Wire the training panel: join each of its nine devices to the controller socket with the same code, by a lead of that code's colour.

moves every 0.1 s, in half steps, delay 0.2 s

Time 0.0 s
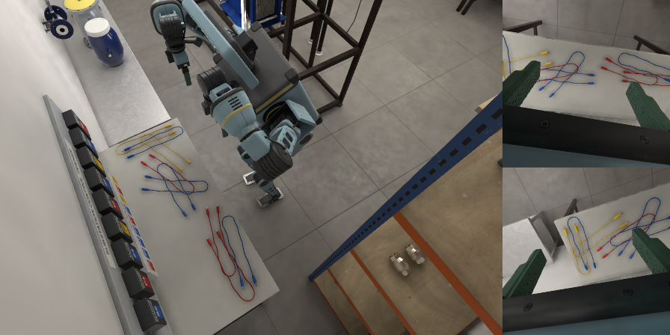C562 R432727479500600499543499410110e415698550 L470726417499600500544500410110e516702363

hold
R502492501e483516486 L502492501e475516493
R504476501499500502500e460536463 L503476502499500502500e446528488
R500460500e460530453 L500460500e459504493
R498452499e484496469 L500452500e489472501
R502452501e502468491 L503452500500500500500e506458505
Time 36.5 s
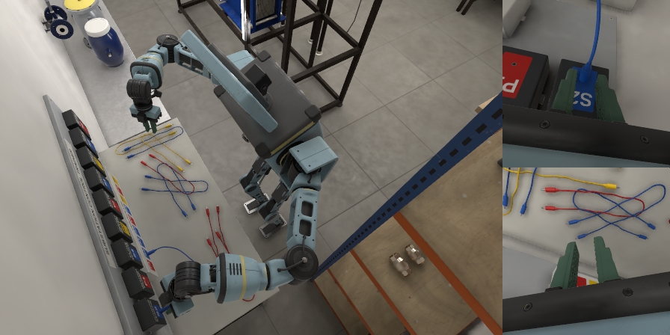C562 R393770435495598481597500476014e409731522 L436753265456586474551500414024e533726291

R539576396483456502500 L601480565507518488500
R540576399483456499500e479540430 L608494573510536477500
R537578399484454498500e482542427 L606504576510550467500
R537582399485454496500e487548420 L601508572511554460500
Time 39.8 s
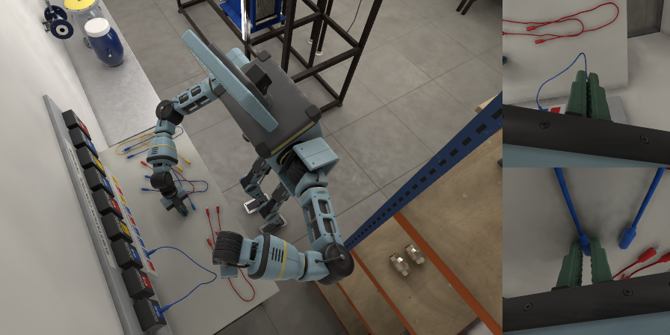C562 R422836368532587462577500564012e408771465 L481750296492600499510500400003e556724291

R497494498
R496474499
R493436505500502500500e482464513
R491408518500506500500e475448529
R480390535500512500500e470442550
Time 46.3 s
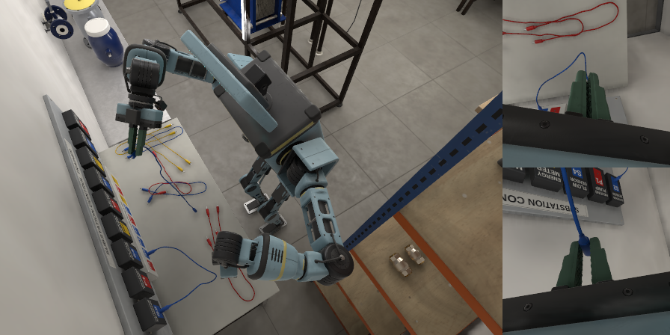C562 R420681357481562424597500476011e415689463 L481750296492600499510500400003e556724291

R503502502
R503516502503502500500
R502536501504504498500
R496570499507510498500
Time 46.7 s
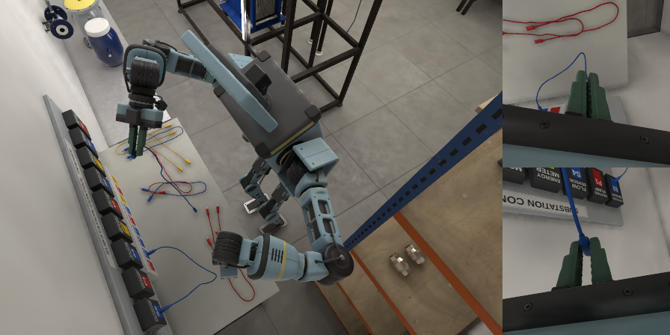C562 R420681357481562424597500476011e415689463 L481750295492600499510500400003e556724291

R490598497510516497500e485522506
R481620492514522496500e487524494
R474630487519526492500e491526480
R476638486520528491500e492530468 L500500500
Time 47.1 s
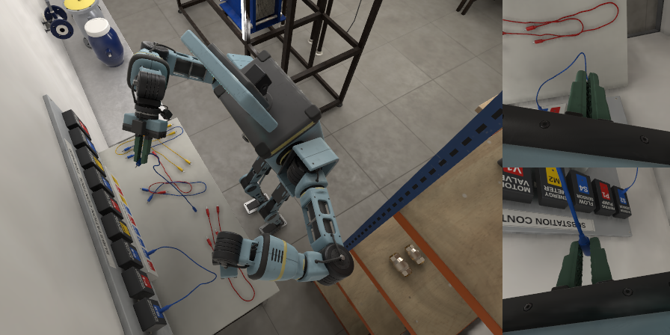C562 R419695357476566428595500469011e412692464 L481751296492600499510500400003e556724291

R477642487522528489500e493536461
R486638492517528491500e495534461
R494638495515528491500e494540462
R503638500512528492500e493542464
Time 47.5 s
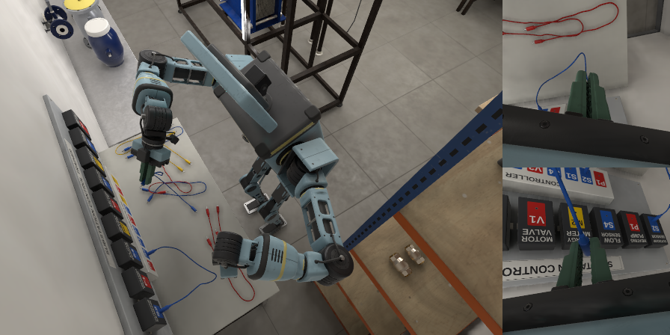C562 R414724354468577444587500450011e410699458 L481751295492600499510500400003e556724291

R504636501510528490500e496548463
R506642502509528492500e497554462
R503638500508528493500e500562459
R495638496506528492500e502566458
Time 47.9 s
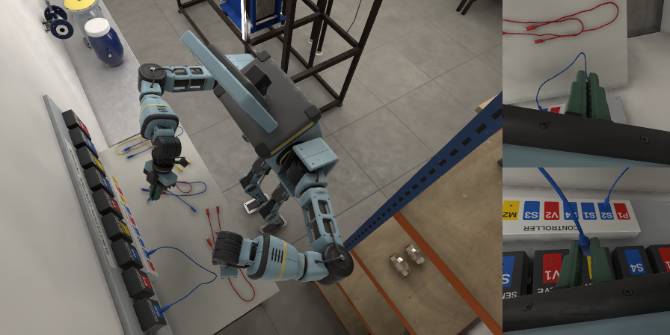C562 R414754354463584459574500433011e409708450 L481751296492600499510500400003e556724291

R485636490506526492500e506570457
R468622480504524495500e511570460
R453614473502520497500e514572463
R441586466500512500500e515558471
